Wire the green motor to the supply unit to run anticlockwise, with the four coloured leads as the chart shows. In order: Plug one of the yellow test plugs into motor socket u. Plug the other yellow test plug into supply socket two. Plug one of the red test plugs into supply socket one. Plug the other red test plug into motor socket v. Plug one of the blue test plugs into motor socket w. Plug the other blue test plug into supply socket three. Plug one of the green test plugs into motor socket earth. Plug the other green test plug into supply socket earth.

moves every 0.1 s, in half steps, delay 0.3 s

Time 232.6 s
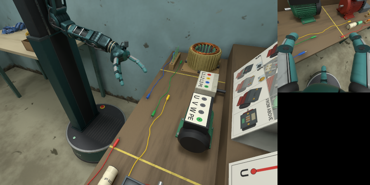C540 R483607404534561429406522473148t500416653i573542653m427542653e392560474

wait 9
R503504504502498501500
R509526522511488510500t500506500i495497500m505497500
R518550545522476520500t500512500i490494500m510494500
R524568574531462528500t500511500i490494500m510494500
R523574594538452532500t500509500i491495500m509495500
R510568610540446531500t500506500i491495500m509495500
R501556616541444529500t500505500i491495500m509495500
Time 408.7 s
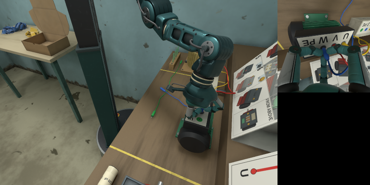C540 R552607347531593521576463553014t500488632i515509635m486508635e515538401

R504496504488490516500
Rt500504501i496498500
Rt500499500i495497500m504498500
Ri499500500m502499500
R500500500t500505497i493496495m507496495
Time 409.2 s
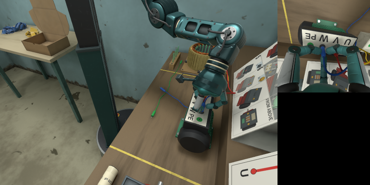C540 R553605348504600504571495570013t500486636i513507637m487508636e521541409

Rt500512492i487492488m513492488
Rt500516488i482489482m518490483
Rt500512492i487492488m513492489
Rt500511493i488493490m512493490
R500500500
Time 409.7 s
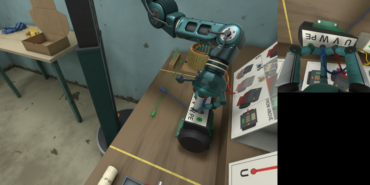C540 R553605348504600504571495570008t500487636i510506636m490506636e521541409

R498500499
R496506498
R496512498
R497520501t500511492i488492489m512492489
R497526501t500513491i486491488m514491488
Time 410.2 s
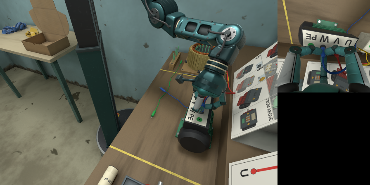C540 R553605348504600504571495570008t500487636i510506636m490506636e521541409

R496528503t500514490i484490486m516490486
R496528503i483489486m517489486
R496526503i483489485m517489485
R496522503
hold
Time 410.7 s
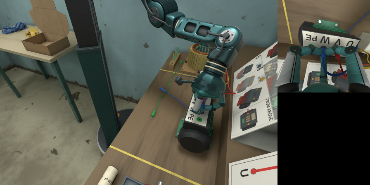C540 R552607347504600503571495570008t500487635i510506635m490506635e521540408

hold
R496520503t500507495i490494493m510494493
R496516503t500500501i499500500m501500500
Rt500499500i501500500m499500500
Rt500498500i501501500m499501500
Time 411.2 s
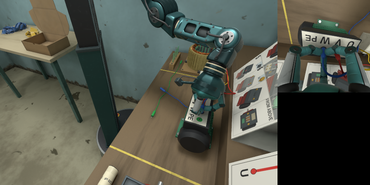C540 R553608347504600502571495570008t500487635i510506635m490506635e521540408

Rt500497500i502501500m498501500
R496496503t500497500i503501500m498501500
R496464503t500493501i508505501m493504501
R499432502t500494501m492505501
R500410504495500497500t500495501
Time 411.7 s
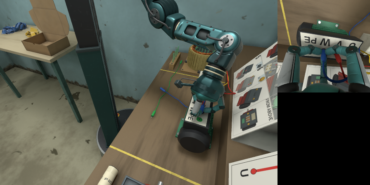C540 R552610347504600504571495570013t500485635i512507635m487507635e521541408

R496410512490500493500m497502501
R493428523483500489500m500500501
R489452535478500485500m501499500
R483476548471500481500
R480490559469502478500
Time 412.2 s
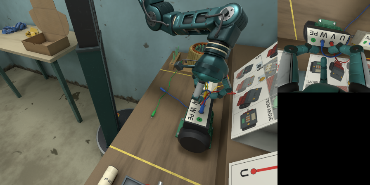C540 R552591349507600498571496570029t500478636i519511636m479512637e519544412

R475508574467502477500
R470524588468500475500
R464542605474498476500
R461556615483496480500
R460568617495494487500
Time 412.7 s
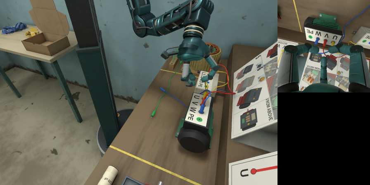C540 R547587363525593472572502570029t500477636i520511636m480511637e505558432

R462574613506492492500
R463578611521490499500
R465580608532490507500
R468580600548488517500
R472578593557486526500
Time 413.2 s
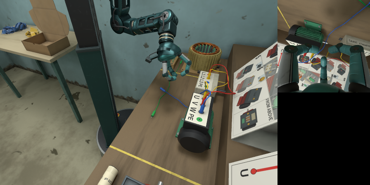C540 R537603392538587467568498573029t500477636i520511636m480511637e476562459

R477568578561484535500
R482558565560486541500
R487550554558486544500
R490546548551488545500
R490540542540490540500
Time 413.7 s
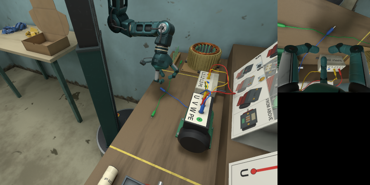C540 R529623417519597512563478575029t500477636i520511636m480511637e472562461

R489534535531492533500
R491528527521494521500
R494522522512496512500
R496514512504498506500
R498506504
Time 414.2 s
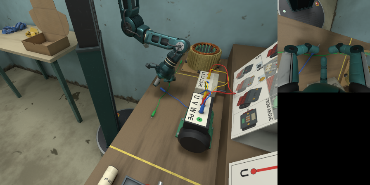C540 R525633429484586548565473571029t500477636i520511636m480511637e490563449

R500502500500500500500
hold
hold
hold
R498514504498486499500
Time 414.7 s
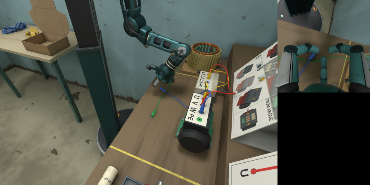C540 R524636432480584550565473571029t500477636i520511636m480511637e493562448

R498530508495474497500
R497538510493466496500
R498538508496468496500
R497534505497480496500
R499528502
R501520498
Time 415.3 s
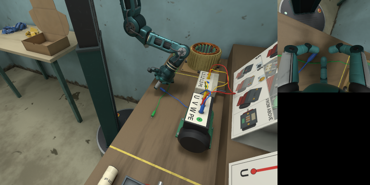C540 R524641433474586544554475581029t500477636i520511636m480511637e493562449

R502512496
R506506492
R509504487
R514502480
R516502477t500499501
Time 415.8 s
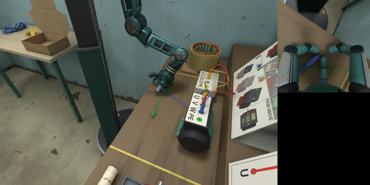C540 R523647433471587541546475585029t500477636i520511636m480511637e495562448

R516502477
R514502480t500498501m499501501
R510502485
R507502490
Rt500498501
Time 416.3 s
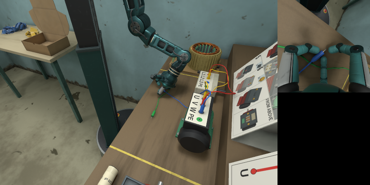C540 R527648428471587541546475585028t500478636i520511636m481511636e499561446

Rm498501501
R501502498t500498501
hold
hold
R503502495500502500500t500500501i499499500m500500501
R504504488500504500500t500502500i497498499m503499499
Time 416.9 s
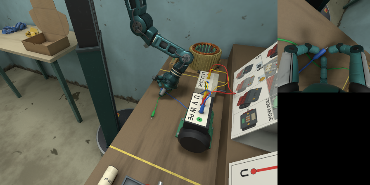C540 R528648426472587541546475585028t500478636i520511636m481511636e502561444

R504506487502504501500t500507497i491495495m509495495
R504506488t500510494i486492491m514492491
R504504493t500508496i489494493m511494493
R502502496500500500500t500504499i496498499m505497498
Rt500501501i504502505m501499501
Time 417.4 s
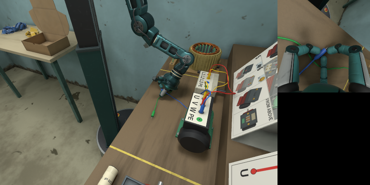C540 R529648424472587542548475584017t500482634i515508634m486508634e503560443

Rt500498502i509505507m497502503
Rt500499502i507504506m498501503
hold
hold
R500504500t500501500i499500500m500500501
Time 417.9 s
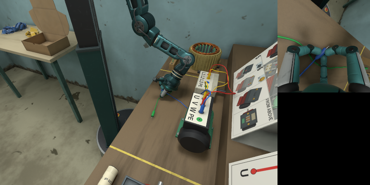C540 R529648424472587542548475584013t500484635i512507633m488507634e504560442

R499506502t500503499i496498499m502499499
Ri496498498m503498498
hold
R494504508t500503498i496497498m503498498
R491502513
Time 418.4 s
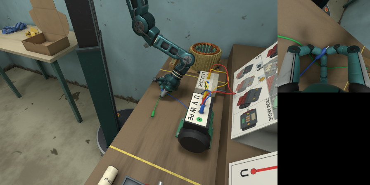C540 R529648423473587542548475584014t500484636i514508635m488507635e504560442

R486502520
R487504518
R489504513
R492506507
R496504504t500501499i502501501m501500499
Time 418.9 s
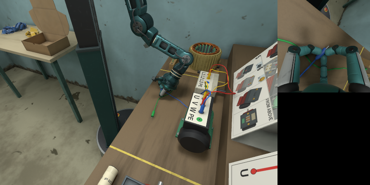C540 R528648426473587542548475584011t500485636i511506633m488507635e502561444

R496502503t500496500i506504503m496502500
R496500503t500493501i509505504m493504501
Rt500492502i509505504m492505502
R499500497499494502500t500493502i505503502m492504503
R501502494499486502500m494504502
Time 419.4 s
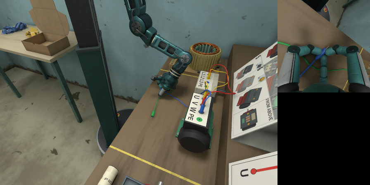C540 R527648426473587542548475584014t500483635i513508634m487507634e501561444

R502504492t500496502m495503502
R502504496t500496502
hold
hold
R504504497502496501500m496502503
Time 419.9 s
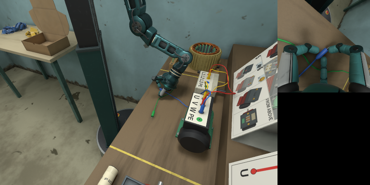C540 R527648426470587540543475587028t500477636i519511637m481511636e501561444

R507506495502494501500t500501502i497499500m499500502
R507510495t500504501i496497500m503498501
R506512496t500505501
R502512501t500504501i495497500m503498501
R499512502t500503501m503498501
Rt500503501m503498501
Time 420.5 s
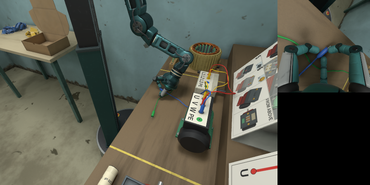C540 R527648425468587539540475588025t500479636i518510637m482511636e502561444

Rt500500499i498499499m501499500
Rt500501498i495497497m503498498
Rt500502498i494497496m503498497
Rm504498498
Ri495497499
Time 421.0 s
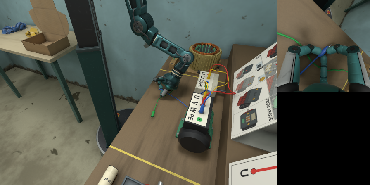C540 R528648424469587539540475588016t500484636i514508636m486508636e502561444

Ri498499500
R493510505
R490510506
Rt500503499i499499502m503498499
hold
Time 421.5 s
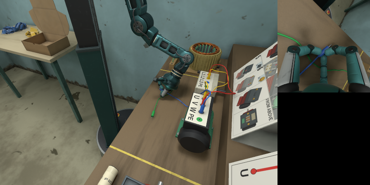C540 R528648424469587539540475588012t500484635i510506633m487507634e502561444

hold
R490500506499502502500t500505497i497498500m505496497
R492488507496502498500i496498500m506495496
R502476505489502486500t500507496m507495495
R512466504479502474500t500506497i498499501m506495496
R515460505471504463500t500505497i500500501m505495496
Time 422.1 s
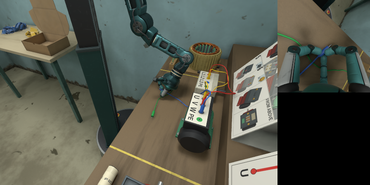C540 R528648425470587539541475588011t500485635i510506634m487507635e501561444

R522458504465506454500t500506496m506495495
R531456504457506447500i499499499m507494494
R545452504451508445500t500507495m507493494
R564444505451508451500m507493494
R585438504451508460500i499499500m507493494
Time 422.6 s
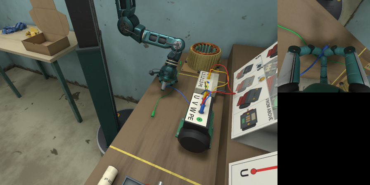C540 R531640425494598521538483591009t500485636i508505634m487507635e483563454

R608432502448510479500m507493494
R623432500450512493500m507493494
R627436500449512490500m507493494
R618450496452510481500t500505496i502502502m505494495
R593472488463506480500m505494495
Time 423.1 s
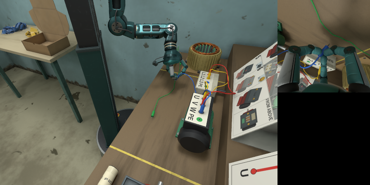C540 R550625425530592476542510590009t500485636i508504634m488507635e476562453

R571492479478502485500m505494495
R547508468491500491500m505493495
R534518463i500500501m505493495
R523520467t500506495i499500500m506493494
R519516476t500507495i498499499m507492494
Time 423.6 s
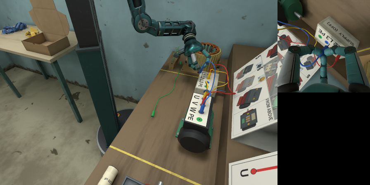C540 R578614422537573443552535578010t500485636i509505635m487507635e503561456

R509508487t500506496i499500500m506493495
R503504495t500505496m505494495
Rm505494495
Rm505494495
Rm505494495
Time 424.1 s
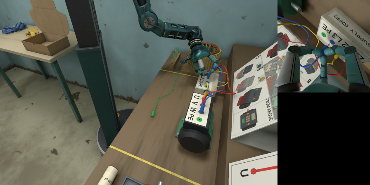C540 R584617415539572442552535578010t500485636i509505636m488507635e509559455

Ri500501500m505494495
Rm505494495
Rm505494495
Rm505494496
R502500501501502498500m505494496
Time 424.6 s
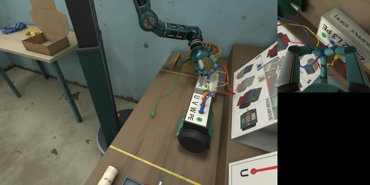C540 R584618414539572442552534578010t500485636i509505636m487507635e509559455

R507502504502508492500m505494496
R509504504504510488500t500505497m505494496
R505510503m505494496
R502514501m505494496
R500514500m505494495
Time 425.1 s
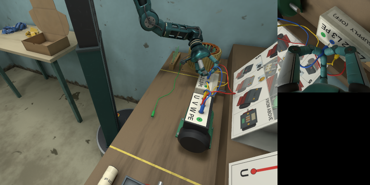C540 R585618415539571442556532577011t500485636i510506636m488507635e510559455

R500510500m505494495
R500510500m505494495
R500508500505500503500m505494495
R500504500513500509500i496498497m505495496
R499500502522500515500t500503498i498499498m502497498
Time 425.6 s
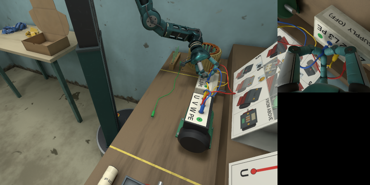C540 R585621415540571442557530576010t500485636i510506636m488507635e513558456

R498500504525500517500m502497498
R498502504522500515500m502497498
R499506502m503497498
R497510501
R497512501m504496497
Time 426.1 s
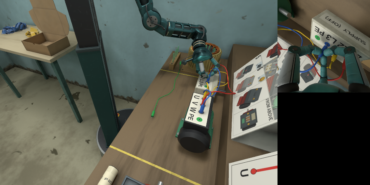C540 R585622416532582453555524580009t500485636i508504634m487507635e513558454

Rt500504498i499499499m504496497
R500506500i498499498m505495496
Rt500505497i497498498m506495496
Ri497498498m507494495
Rt500506497m507494495
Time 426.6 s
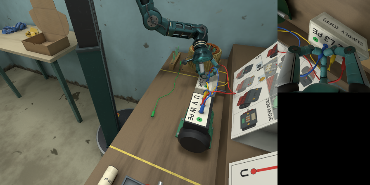C540 R585623416530584456554523581009t500485635i507504633m487507635e514558454

Rm507494495
Ri498499499m507494495
R500504500508500506500t500508495i494497496m510492492
R501502498522500515500t500511492i491495493m513490489
R501502498525500517500m513490489
R501506498517500511500m513490489
R499512502m513490489
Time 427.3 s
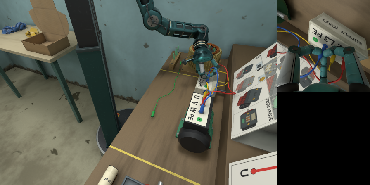C540 R585623416528587459554521582007t500485635i506503632m487507635e515557454

R498514504m514490489
R498510504m514490489
Rm514490489
Ri493496494m514489488
R500508500i493496495m514489488
